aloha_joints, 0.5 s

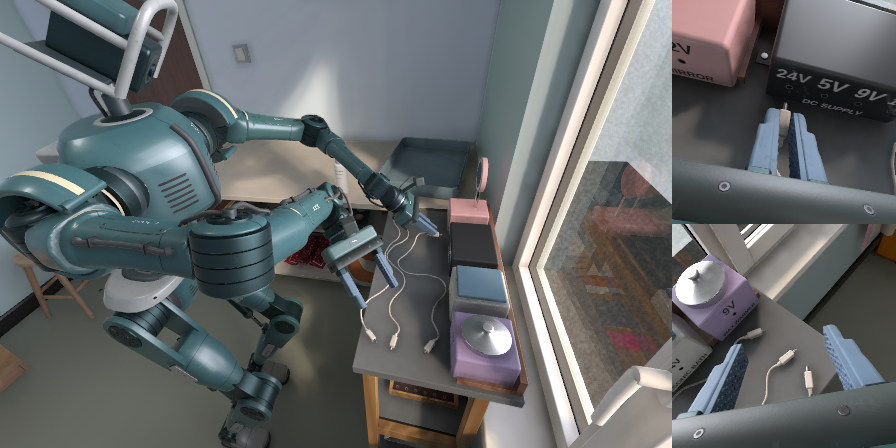R joints 94 12 -111 99 56 -103 -45, 503 -105 151, 53 -52 -67, -71 -70 -1, 70. L joints 66 43 -90 85 -153 41 67, 641 228 50, 75 -7 -66, -9 -100 1, 10. Torso joints 347. Base. Camera 537 -511 620, -19 78 -59, 98 16 -10
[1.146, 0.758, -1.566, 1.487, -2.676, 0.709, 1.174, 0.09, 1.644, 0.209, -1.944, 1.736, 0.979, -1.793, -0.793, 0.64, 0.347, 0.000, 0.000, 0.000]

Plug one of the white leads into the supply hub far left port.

[1.162, 0.709, -1.566, 1.399, -2.633, 0.680, 1.129, 0.05, 1.644, 0.209, -1.944, 1.736, 0.979, -1.793, -0.793, 0.64, 0.347, 0.000, 0.000, 0.000]
